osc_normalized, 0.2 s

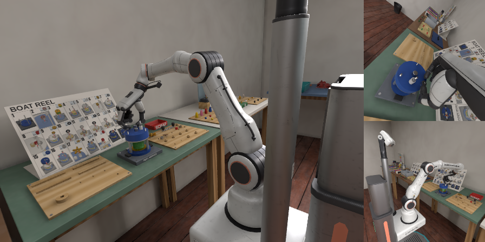R 652 31 117, 0 0 -100, 14 99 0, 14, tips 21 40 155, 25 89 156, 9 62 105, -14 57 94, -30 55 84. Base. Camera -161 534 426, 66 -69 -30, -74 -67 -8

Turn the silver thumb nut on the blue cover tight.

[-0.075, 0.005, -0.002, 0.000, 0.000, 0.000, 0.85, 0.000, -0.002, 0.006, 0.000, 0.000, 0.000, 0.000, 0.000, 0.000, 0.000, 0.000, 0.000, 0.000, 0.000, 0.000, 0.000, 0.000, 0.000]
